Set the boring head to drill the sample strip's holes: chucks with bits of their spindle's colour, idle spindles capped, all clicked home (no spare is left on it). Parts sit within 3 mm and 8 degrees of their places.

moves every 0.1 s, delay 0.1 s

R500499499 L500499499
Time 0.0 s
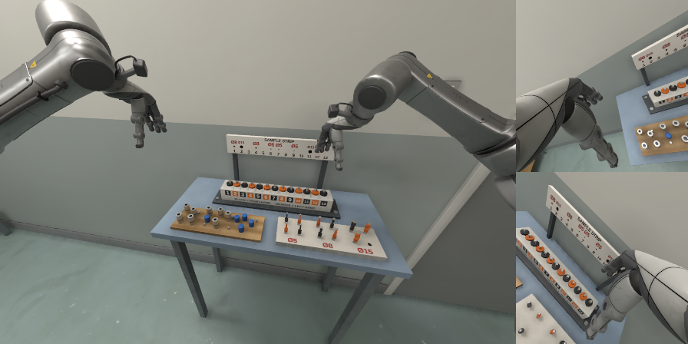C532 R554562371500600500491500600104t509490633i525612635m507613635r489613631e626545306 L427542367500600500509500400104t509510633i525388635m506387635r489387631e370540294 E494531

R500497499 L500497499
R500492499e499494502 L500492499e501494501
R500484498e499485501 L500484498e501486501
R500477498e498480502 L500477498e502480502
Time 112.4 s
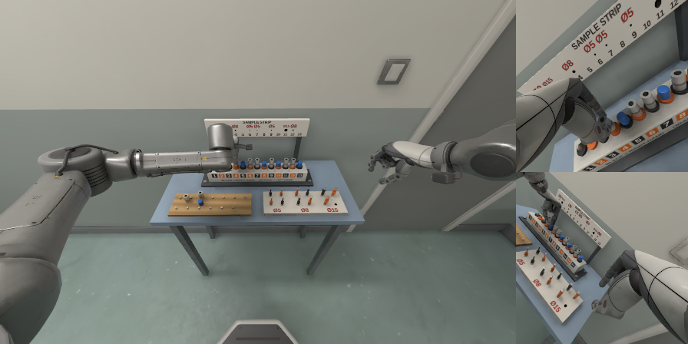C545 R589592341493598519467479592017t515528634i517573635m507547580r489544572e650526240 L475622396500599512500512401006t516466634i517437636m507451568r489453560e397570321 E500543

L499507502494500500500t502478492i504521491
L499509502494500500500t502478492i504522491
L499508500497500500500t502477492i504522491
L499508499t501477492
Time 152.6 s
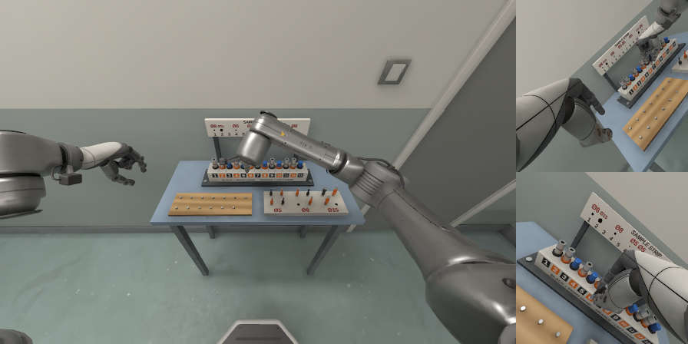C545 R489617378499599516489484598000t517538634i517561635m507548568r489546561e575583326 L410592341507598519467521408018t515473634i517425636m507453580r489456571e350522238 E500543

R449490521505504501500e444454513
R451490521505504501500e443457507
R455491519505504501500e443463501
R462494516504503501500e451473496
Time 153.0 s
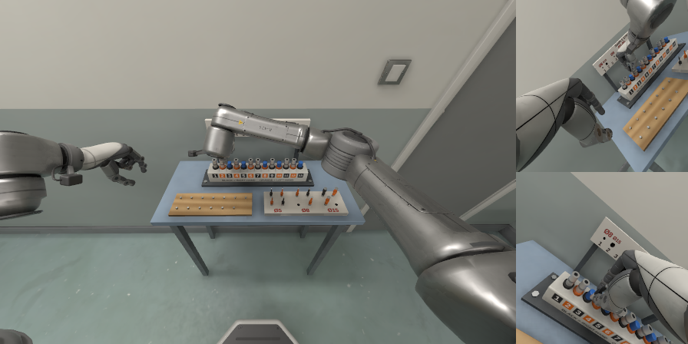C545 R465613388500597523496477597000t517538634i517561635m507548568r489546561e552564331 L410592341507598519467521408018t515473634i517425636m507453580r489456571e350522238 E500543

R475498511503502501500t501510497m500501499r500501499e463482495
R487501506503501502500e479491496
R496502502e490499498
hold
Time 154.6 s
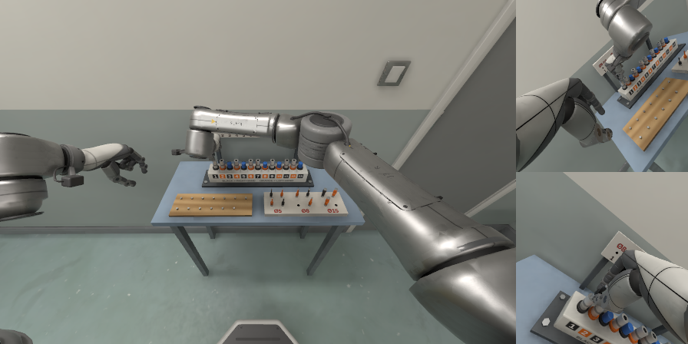C545 R453616394499596527500473596001t517538634i517561635m507549568r489547560e536555330 L410593341507598520467521408018t515473634i517425636m507453580r489456571e350522239 E500543

R501499504489500500500
hold
hold
Rt501510497
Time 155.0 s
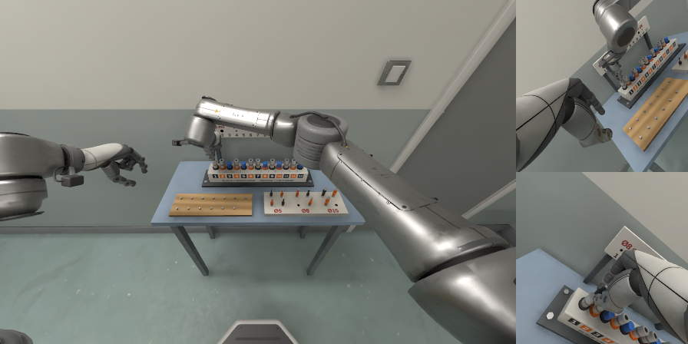C545 R453616395499599513500487599001t517538634i517561635m507549568r489547560e534555329 L410593341507598519467521408018t515473634i517425636m507453580r489456571e350522238 E500543

Rt501510497
Rt501510497
R501501501497500501500t501510497
R501504504490500501500t501510497
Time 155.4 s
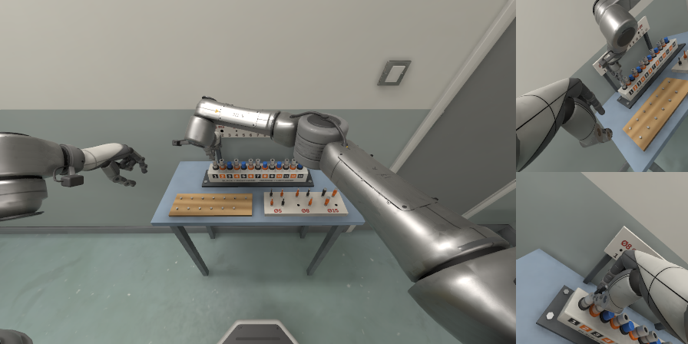C545 R453616395499599514500486599001t517538634i517561635m507549568r489547560e534555330 L410593341507598520467521408018t515473634i517425636m507453580r489456571e350522238 E500543

R501507504489500500500t501510497
R501507502494500500500t501510497
R501506500t500505498i501495498
Rt500501500i500501500
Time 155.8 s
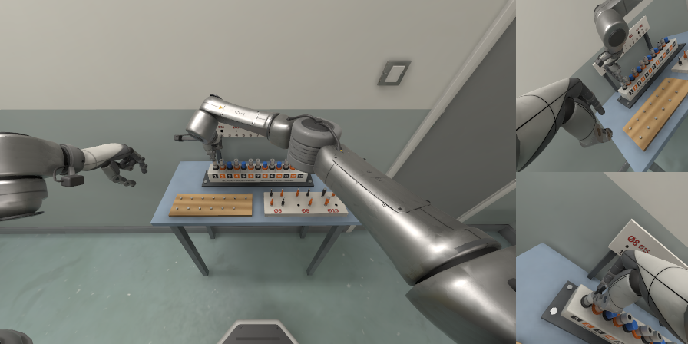C545 R453619397499600502500498600001t517538634i517561635m507549568r489547560e531557328 L410593341507598519467521408018t515473634i517425636m507453580r489456571e350522238 E500543

R501501498t500499500
Ri500501500
Rt500499500i500501500
Rt500499500
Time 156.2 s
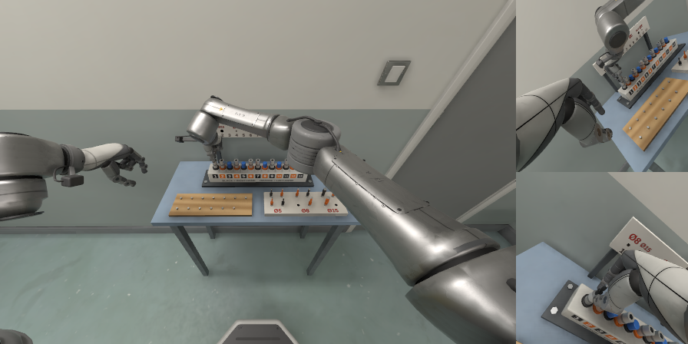C545 R453620397498600502500498600003t516536634i517563636m507549568r489547560e531558328 L410593341507598520467521408018t515473634i517425636m507453580r489456571e350522239 E500543

R502499499t499495500i499505500m500500501r500500501
Ri499506500m500501504r500498505
Rm500498507r500499505
Rt500499500m500498508r500499506
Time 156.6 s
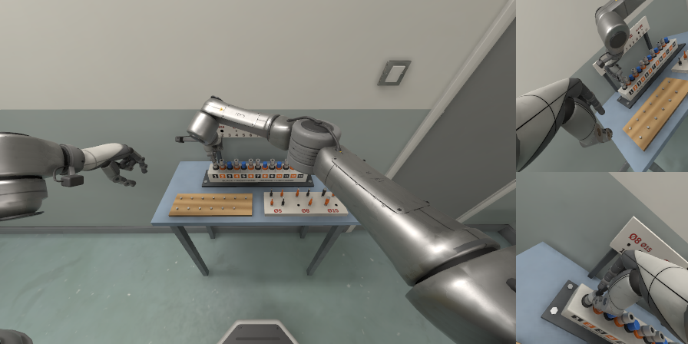C545 R453620397498600502500498600010t516532634i517567635m507549569r489546561e531558328 L410593341507598520467521408018t515473634i517425636m507453580r489456571e350522238 E500543

R503495498t500501500m500499506r500499506
R507489497
R519487494m500500502r500499504
R537493490m499500502
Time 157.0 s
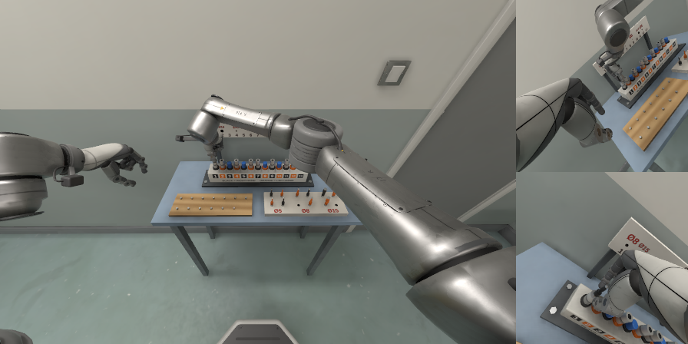C545 R454618396498600502500498600010t516532634i516570636m507548577r489544569e533557329 L410593341507598519467521408018t515473634i517425636m507453580r489456571e350522238 E500543

R550500488
R556504486m500500502
R556504485e557505502
R556505485
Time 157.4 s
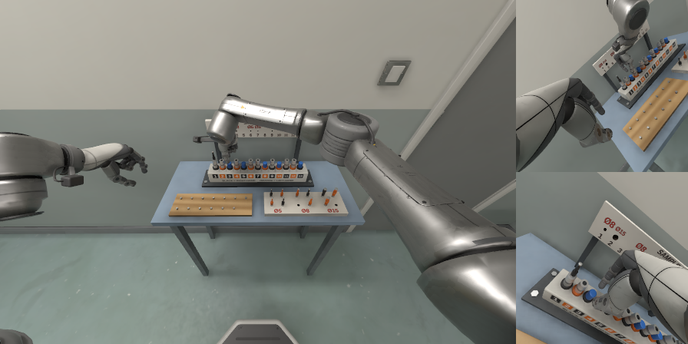C545 R471617392498600503500497600010t516532634i516570636m507547579r489544571e554555332 L410593341507598520467521408018t515473634i517425636m507453580r489456571e350522238 E500543

R556506486
R556506486499500499500
R557506486
R557505486
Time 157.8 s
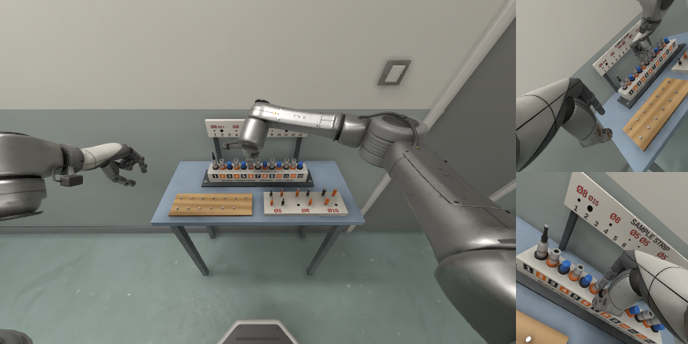C545 R494620386498600503500497600010t516532634i516570636m507547580r489544571e578556331 L410593341507598520467521408018t515473634i517425636m507453580r489456571e350522238 E500543

R556506485498500499500
R556505485
R556506486e546502478
R556505486
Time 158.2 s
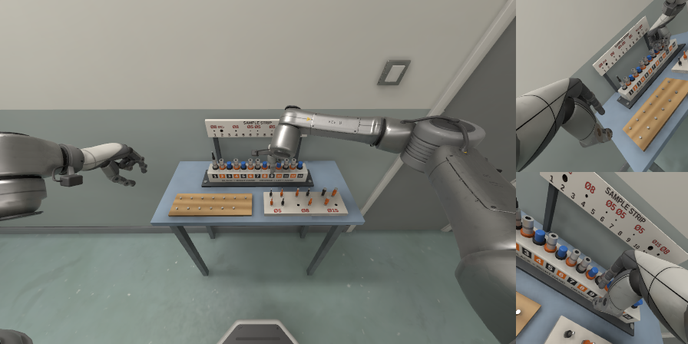C545 R517622381499600502500498600010t516532634i516570636m507547580r489544571e599555324 L410593341507598520467521408018t515473634i517425636m507453580r489456571e350522238 E500543

R556506486
R556505486
R556506486
R556505486
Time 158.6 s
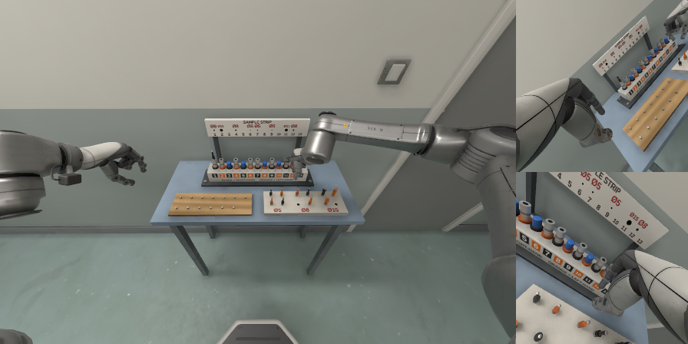C545 R540624375499600502500498600010t516532634i516570636m507547580r489544571e618553312 L409592341507598519467521408018t515473634i517425636m507453580r489456571e350521238 E500543

R555505486500500499500t500499500i500501500 L501499499
R555506486
R552506487
R546504488
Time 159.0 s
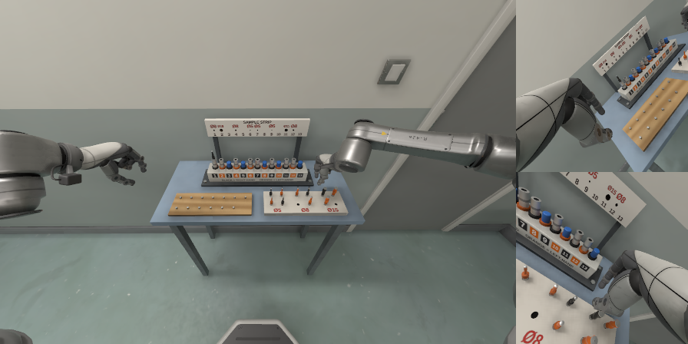C545 R563627370500600502499498600011t515532634i517570636m507547580r489544571e633550296 L409592341507598519467521408018t515473634i517425636m507453580r489456571e349522238 E500543

R535503491
R523502494
R512500497
R504499498
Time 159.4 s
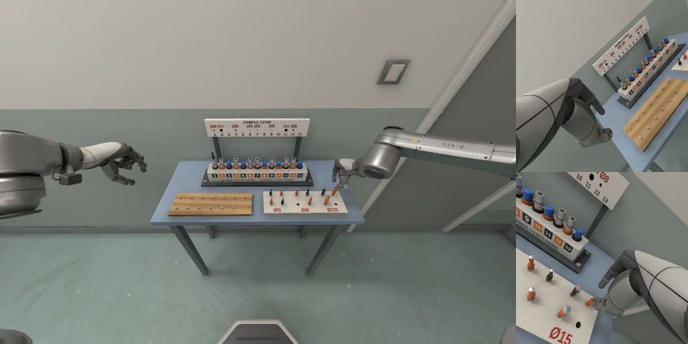C545 R578628366500600502499498600011t515531634i517570636m507547580r489544571e641547286 L409592342507598520467521408018t515473634i517425636m507453580r489456571e349522239 E500543

hold
hold
hold
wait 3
R500508499
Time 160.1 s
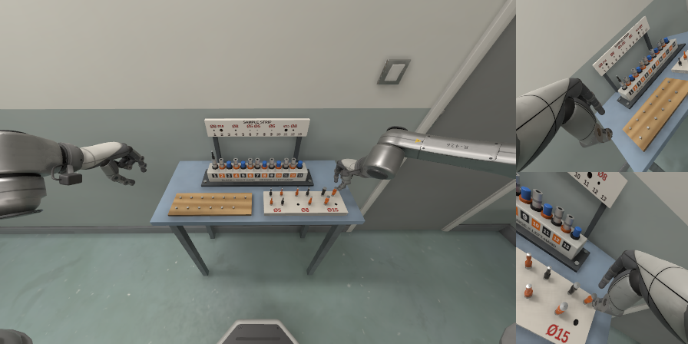C545 R579628366500600502499498600011t515531634i517570636m507547580r489544571e641547285 L409592342507598519467521408018t515473634i517425636m507453580r489456571e349522238 E500543

R500518499500501500500
R501526499
R500528499t500501500i500498500
R500523499t501505500i500494500
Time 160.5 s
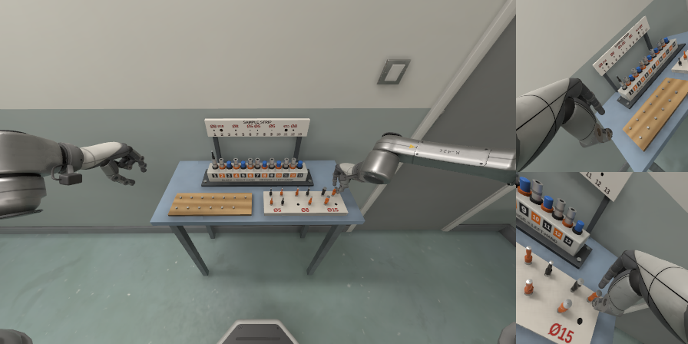C545 R580635366500600502500498600011t515531634i517570636m507547580r489544571e641551286 L409592342507598520467521408018t515473634i517425636m507453580r489456571e349522239 E500543

R500513499
R500506498t501504500i501494500
Rt501504500i501495500
hold
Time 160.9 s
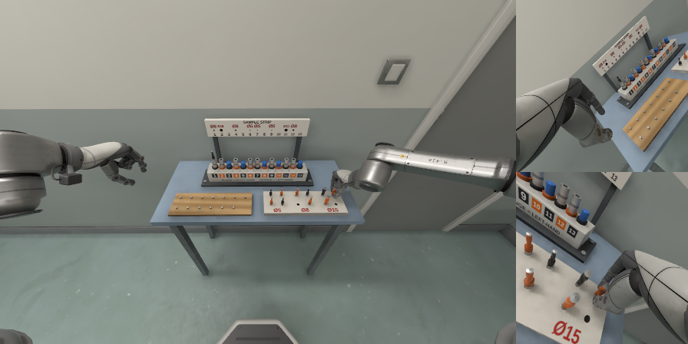C545 R579642365500600502500498600004t516536634i517564636m507547580r489544571e640555287 L409592341507598520467521408018t515473634i517425636m507453580r489456571e349522238 E500543

Rt500499500
Rt500503499i501494498m500500499r500500499
Rt500508497i501490496m500500497r500500497
Rt501512496i502488495m500500496
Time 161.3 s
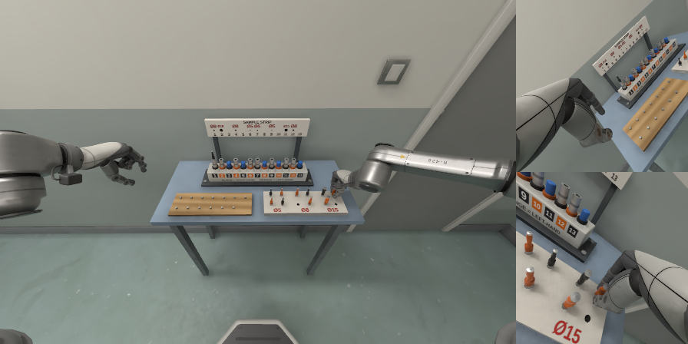C545 R579642365500600502500498600002t516536634i517562636m507547580r489544571e640555287 L409592342507598519467521408018t515473634i517425636m507453580r489456571e349522238 E500543

R500497499t501512496i502490496r500500497
R500491499t501511497i502490497m500500497r500500497
R500482499t501511497m500500497r500500497
R498468500t501510497m500500497r500500497
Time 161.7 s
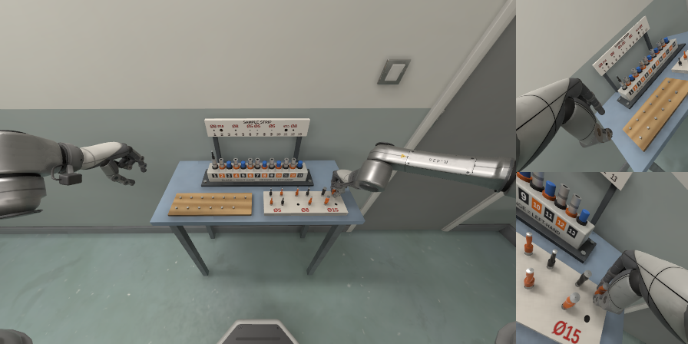C545 R579641365500600502500498600000t517538634i518561635m507547576r489544567e640554287 L409592341507598519467521408018t515473634i517425636m507453580r489456571e349522238 E500543

R493457501t500510497i501489496m500500497r500501497
R480457504501500500500e493481510
R465466507502500500500t501510497m500500497r500501497
R454478510503500500500
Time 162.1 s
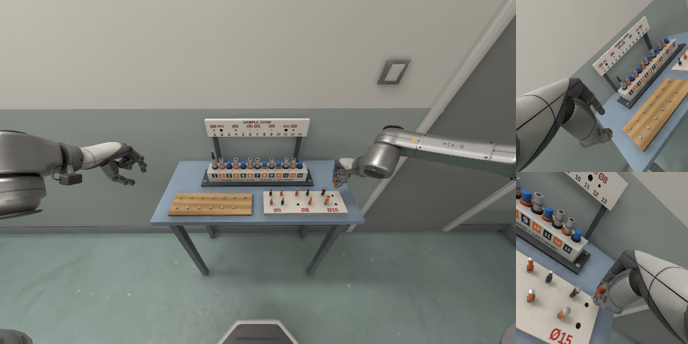C545 R576626366500600503501497600000t517538634i517561635m507548572r489545563e640547287 L409592342507598520467521408018t515473634i517425636m507453580r489456571e349522239 E500543

R449487511503499500500t501510497m500500497r500501498
R447492511503499500500
R448494511504500500500t501510497m500501498r500501499
R448494511504500500500
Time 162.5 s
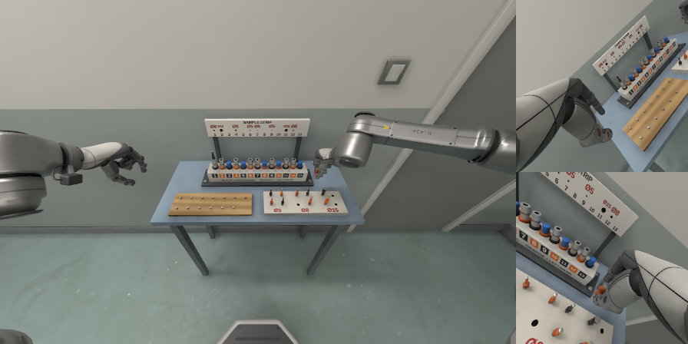C545 R555619371500600506500494600000t517538634i517561635m507548569r489546561e630549300 L409592341507598519467520408018t515473634i517425636m507453580r489456571e349522238 E500543

R448494511504500500500t501510497
R447494511504500501500t501510497
R448494511504500501500t501510497
R448494511504500500500t501510497
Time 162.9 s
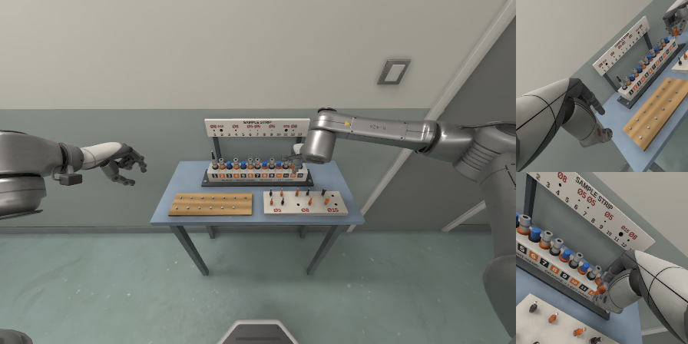C545 R533617377499599512500488599001t517538634i517561635m507549568r489546560e614552315 L409592341507598519467521408018t515473634i517425636m507453580r489456571e349522238 E500543

R448494511504500500500t501510497
R448494511504500500500t501510497
R449494511504500500500t501510497
R449494511504499501500t501510497
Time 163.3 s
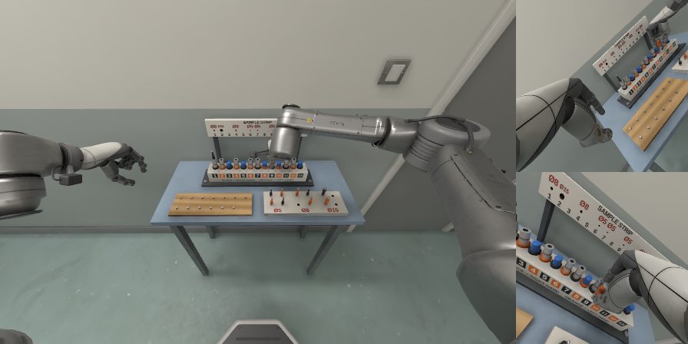C545 R511615382500599516500484599001t517538634i517561635m507549568r489546560e595554325 L410592341507598519467521408018t515473634i517425636m507453580r489456571e350522238 E500543

R449494511504500501500t501510497
R449494511504500501500t500510497
R449494511504500500500t500510497
R449494511504499500500t500510497
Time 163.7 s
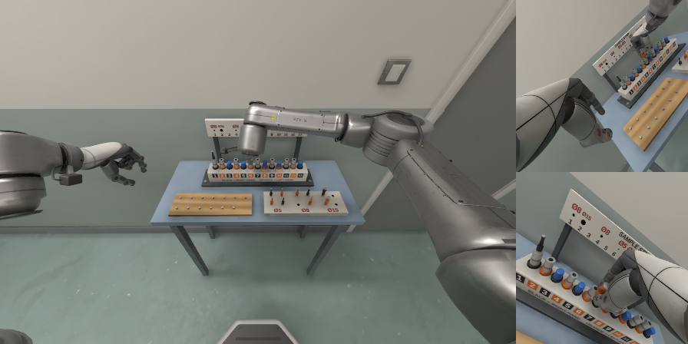C545 R489613388499598521500479598001t517538634i517561635m507549568r489546560e574555331 L410592341507598519467521408018t515473634i517425636m507453580r489456571e350522238 E500543

R450494511504499501500t500510497
R456496509504500501500t500510497
R464498508504500501500t500510497
R476501505t500510497
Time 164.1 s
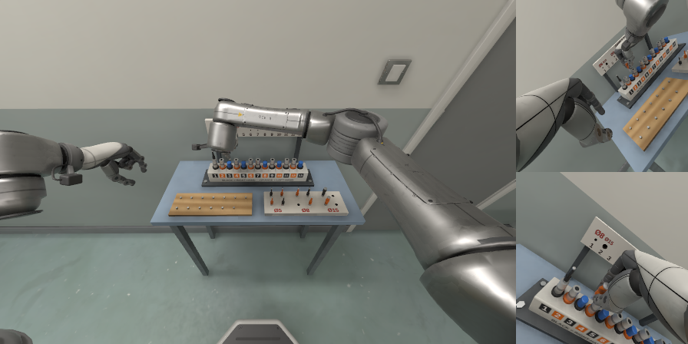C545 R468611393499597525500475597001t517538634i517561635m507549568r489546560e553554332 L410592341507598519467521408018t515473634i517425636m507453580r489456571e350522238 E500543

R487503503502500501500t500510497
Rt500510497
R501500500t500510497
Rt500510497
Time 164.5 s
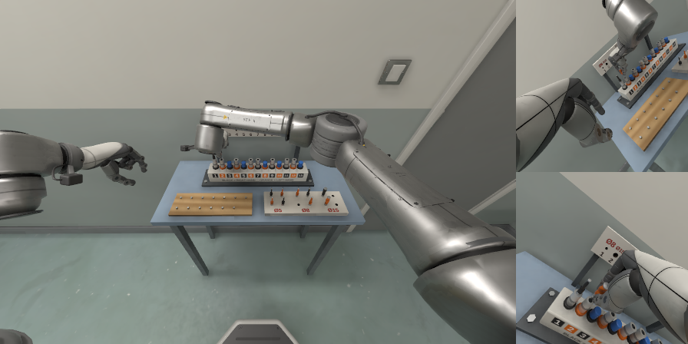C545 R460613395499596527500473596001t517538634i517561635m507549568r489546560e545555332 L410592341507598519467521408018t515473634i517425636m507453580r489456571e350522238 E500543

Rt500510497
Rt500510497
Rt500510497
Rt500510497
R502498499t500510497
Rt500510497
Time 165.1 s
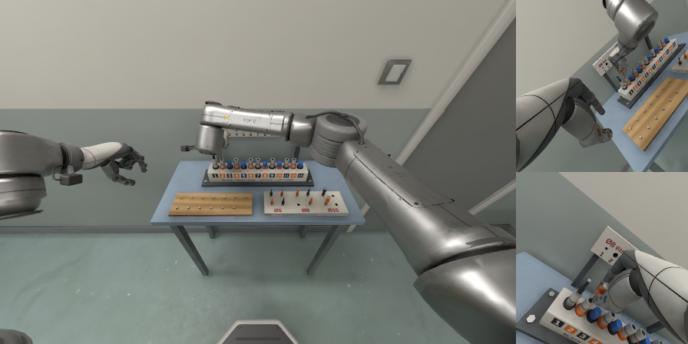C545 R460613395499596528500472596001t517538634i517561635m507549568r489546560e545555332 L410592341507598519467521408018t515473634i517425636m507453580r489456571e350522238 E500543

Rt500510497
Rt500510497
Rt500510497
R502500498500499501500t500510497
R502502497501499503500t500510497
R502503497501499504500t500510497
